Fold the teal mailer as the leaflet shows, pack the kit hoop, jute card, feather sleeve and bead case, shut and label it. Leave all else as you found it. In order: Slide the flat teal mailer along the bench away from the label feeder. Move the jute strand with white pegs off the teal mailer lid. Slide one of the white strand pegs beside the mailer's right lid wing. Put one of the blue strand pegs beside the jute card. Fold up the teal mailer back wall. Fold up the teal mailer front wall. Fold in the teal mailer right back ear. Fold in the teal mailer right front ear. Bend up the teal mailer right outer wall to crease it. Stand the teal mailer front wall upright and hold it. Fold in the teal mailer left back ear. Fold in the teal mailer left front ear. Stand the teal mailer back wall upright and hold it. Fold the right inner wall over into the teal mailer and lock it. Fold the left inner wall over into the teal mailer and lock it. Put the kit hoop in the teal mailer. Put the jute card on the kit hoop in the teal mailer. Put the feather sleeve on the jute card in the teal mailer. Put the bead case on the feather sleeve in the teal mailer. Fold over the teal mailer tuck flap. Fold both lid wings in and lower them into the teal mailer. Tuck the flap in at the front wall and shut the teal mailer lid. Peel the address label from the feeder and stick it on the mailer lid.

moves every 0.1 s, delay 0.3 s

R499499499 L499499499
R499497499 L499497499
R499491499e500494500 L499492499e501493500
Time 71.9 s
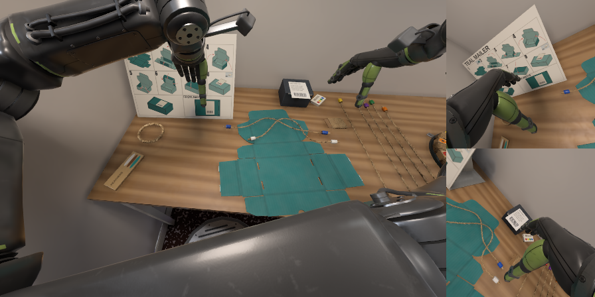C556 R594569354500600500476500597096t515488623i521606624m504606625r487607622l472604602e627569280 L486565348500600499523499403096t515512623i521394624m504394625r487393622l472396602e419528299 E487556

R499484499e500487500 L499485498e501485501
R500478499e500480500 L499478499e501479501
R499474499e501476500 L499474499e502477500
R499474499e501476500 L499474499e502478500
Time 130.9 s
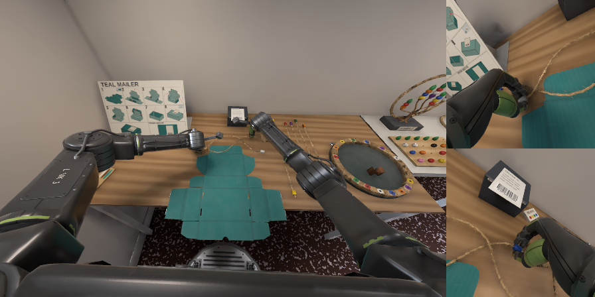C550 R543645400501600505515495599010t515533624i524558625m506558625r490543556l478542551e572593303 L471651375499600502534502406010t515466625i524442626m506441625r490457556l478458551e419572311 E502550

R516499497501494500500
R515498496501495500500
R507500490500499500500
R499501484499505500500
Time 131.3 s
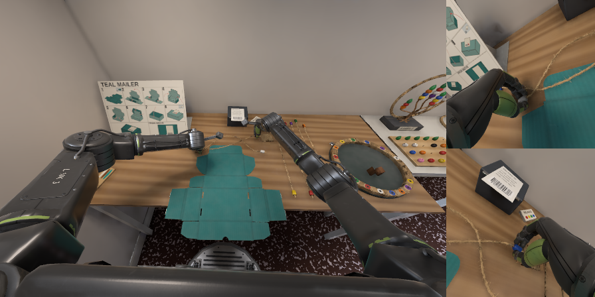C550 R550645400500600507504493600010t515533624i524558625m506558625r490543556l478542551e578594300 L471651375499600502534502406010t515466625i524442626m506441625r490457556l478458551e419572311 E502550

R493502480498508501500
R493501480498508500500e503506494
R494503482498507500500
R494504485498506500500
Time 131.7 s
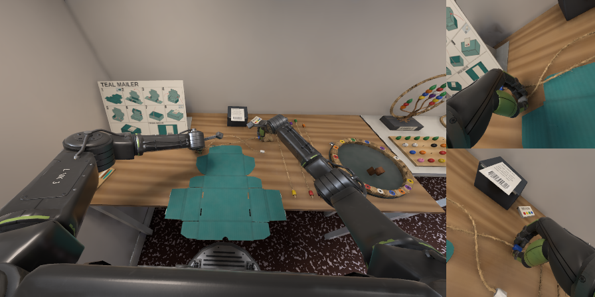C550 R552646395500600506506494600010t515533624i524558625m506558625r490543556l478542551e582597297 L471651375499600502534502406010t515466625i524442626m506441625r490457556l478458551e419572311 E502550

R495507489498504500500
R496507493498502500500
R498505496
hold
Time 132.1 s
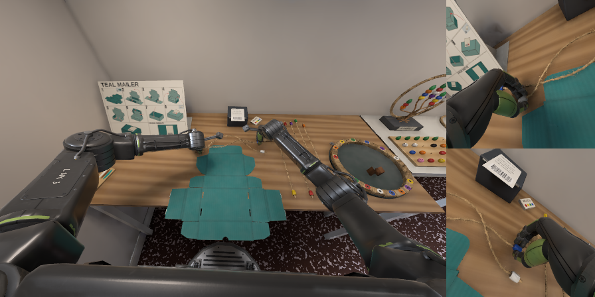C550 R550648389500600503516497599010t515533624i524558625m506558625r490543556l478542551e582600294 L471651375499600502534502406009t515466625i524442626m506441625r490457556l478458551e419572311 E502550

hold
hold
hold
hold
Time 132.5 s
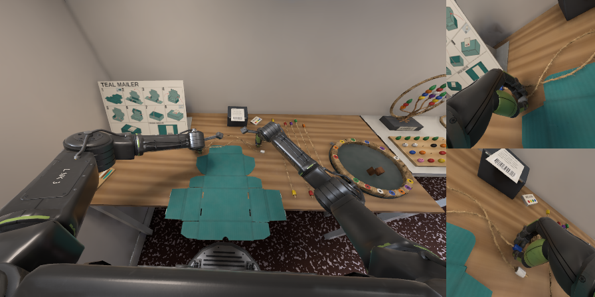C550 R549650387500600502517498599010t515533624i524558625m506558625r490543556l478542551e582600294 L471651375499600502534502406009t515466625i524442626m506441625r490457556l478458551e420572311 E502550

hold
hold
Rt502509498i499496499m500496498 Lt502491497i499506498m500503499
Rt501503499i500498499m500498499 Lt501496499i500502499m500501499
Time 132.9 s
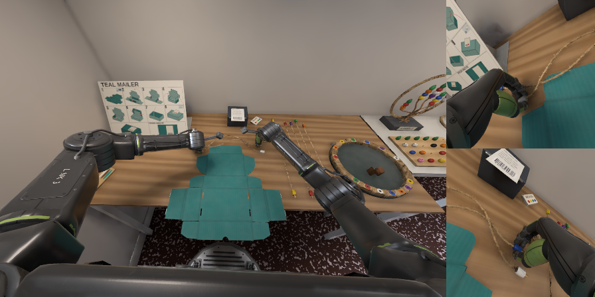C550 R549650387500600502517498599010t515533624i524558625m506558625r490543556l478542551e582600294 L471651375499600502534502406009t515466625i524442626m506441625r490457556l478458551e420572311 E502550

Rt500499500i500501500m500501500 Lt500501500i500499500m500499500
Rt499497500i500503500m500503500 Lt500503500i500497500m500497500
Rt499496500i500505500m500505500 Lt500505500i500495500m500495500
Rt499493500i500508500m500509500r500499502l500499501 Lt500509500i500490500m500491500r500501502l500501501
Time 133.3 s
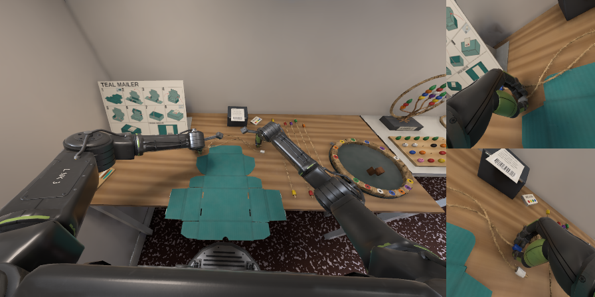C550 R549650387500600502517498599011t516532624i524559625m506558625r490543556l478542551e582600294 L471651375499600502534502406011t515466625i524441626m506440625r490457556l478458551e420572311 E502550

Rt500496500r500498506l501498505 Lt500506500i500493500m500494500r500502506l501502505
Rt500498500r500499505l500498504 Lt500505500r500501505l501502504
Rm500501500r500499503l501498504 Lm501500500r500501503l501502504
Rr500498504l501498503 Lt500501500r500502503l500501504
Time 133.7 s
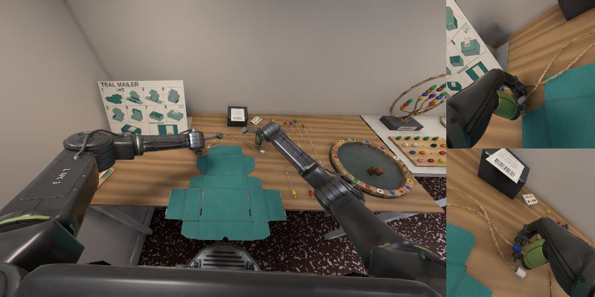C550 R549650387500600502517498599026t515526624i524566625m506567625r490542558l478541552e582600294 L471651375499600502534502406027t515474625i524432626m506432625r490458558l478459552e419572311 E502550

R500498499l501499503 L500497499t500499500r500502504l500500504
R500489499 L500489499r500501503
R500479498500500501500t500505500i500496500m500495500r500501503l500501502 L502480498500501500500r500500502
R502474495500499505500r500501502l500501502 L513482497498506500500r500499501e504488505
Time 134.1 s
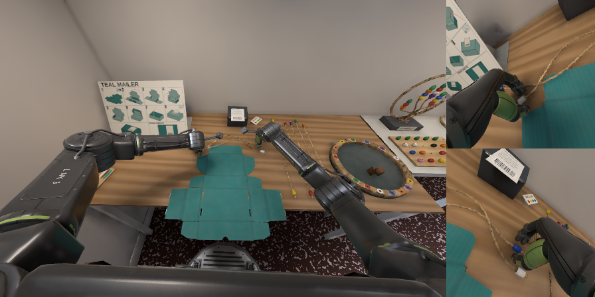C550 R549650387500600502517498599027t515526624i524568625m506568625r490539564l479538557e582600294 L471651375499600502534502406028t515475625i524432626m507432625r490461563l478461558e419572311 E502550

R505476491500498510500t500505500i500496500m500495500 L526489495496512500500r500499501
R508484487500497514500t500504500i500496500m500495500 L533495495495515499500
R509491485500496517500t500504500i500496500m500495500 L534498495495515499500
R508495484500496518500t500504500i500495500m500495500 L533501495496515499500
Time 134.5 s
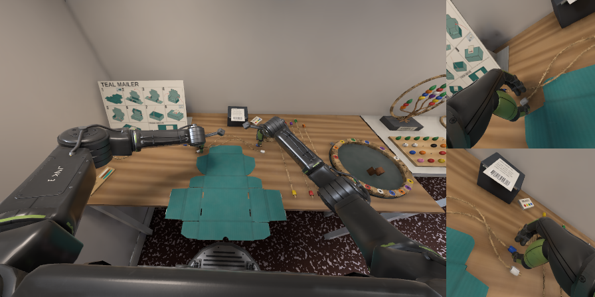C550 R550640386493600502516499599018t515530624i524564625m506563625r490540566l479539559e587599293 L477645374500600499525499403027t515474625i524432626m507432625r490460565l478461559e421568312 E502550

R507496484500496517500t500504500i500495500m500495500 L530503495496514499500
R507496485499496517500t500504500i500495500m500495500 L519508497498509500500e516502504
R507496485499496518500t500504500i500495500m500495500 L508512499499504500500
R507497485500496518500t500504500i500495500m500495500 L501511504
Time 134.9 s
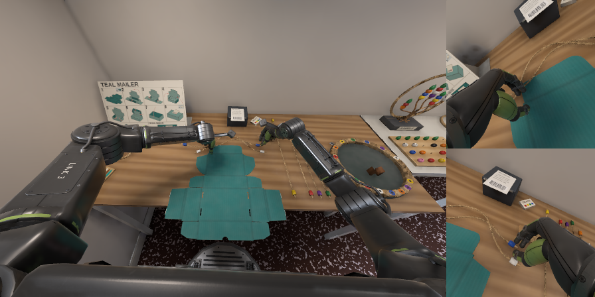C550 R552638380471596501511502599009t515534624i524559625m506558625r490540566l479539560e594601287 L489645372500600493506493400027t515474625i524432626m507432625r490460566l478461559e425568314 E502550

R507497484500496518500t500504500i500495500 L499508508
R507496485500496517500t500505500 L499503511
R507496485500496517500t500503499i499498499m500498499 L500501513
R506497485500495518500t500507498i499496499m500496498r500500498l500500498 L499500515i500498500
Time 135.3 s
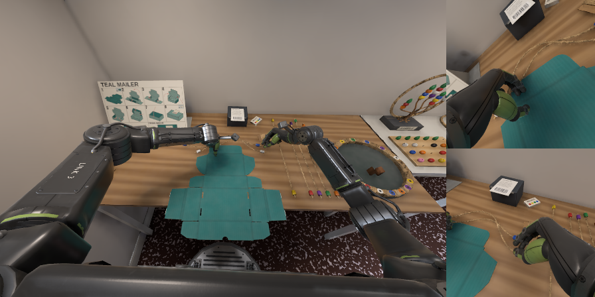C550 R555636373445583497503505600000t515539624i524553626m506551626r490540566l479539560e602603277 L492650374500600491500491400027t515474625i524432626m507432625r490460566l478461559e431571315 E502550

R506497485500495518500t501511496i498494498m500494497r500500497 L499500515
R506497485499496518500t500504499i499497499m500498499r500500497l501500497 L499500514i500497500
R506497485499496518500r500500497 L499499513
R505497485500496518500r500500497l501500498 L499491504i500496501
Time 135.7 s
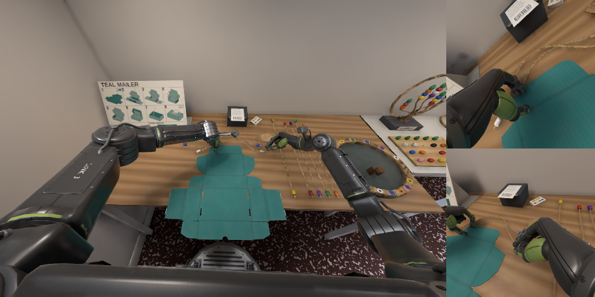C550 R557635368428569494496505600000t515542624i524551625m506550625r490540565l479539559e604605272 L493650380500600491500491400026t515474625i524434625m507432625r490460566l478461559e434571316 E502550

R505497486500496517500r500501498l500501498 L499482492501501499500t500505499i500495500m500495500
R503498490500497511500r500501498 L502479475503504499500t500517500i500484500m500483500e479487500
L504483461504508499500t500528500i500474500m500474500e473488497
R498498498 L507487453504511498500t500529500i500471500m500468500e473492495
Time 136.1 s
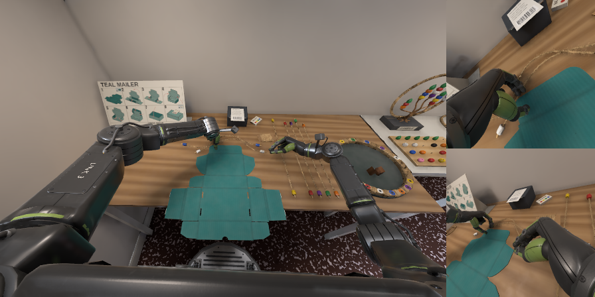C550 R560633361412545489489503599000t515542624i523551625m506550625r490540561l479540556e602609267 L493647382500600491499491400029t515475624i524430625m507431625r490460566l478461559e434570316 E502550

L508490450505513498500t500522499m500477500
L509491450505513498500t500513498
L509491449505513498500i500496499
L509491449505513498500e485500494
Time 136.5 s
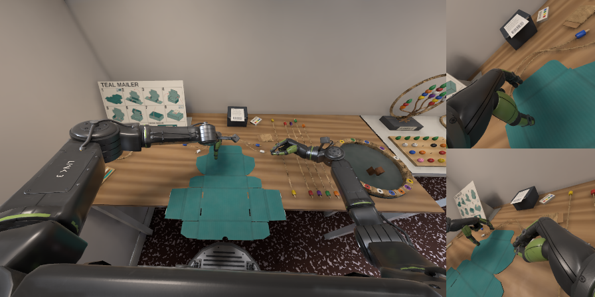C550 R560633360410542487488503599000t515542624i523551625m506550625r490541560l479540555e602610267 L496641365502600499484499401094t515507624i524398626m507398626r490460566l478461559e423566314 E502550

L508491450505513499500e488500495
L508491451505513499500e490503495
L509491450505513498500e492506495
L509491450505513498500e496505497
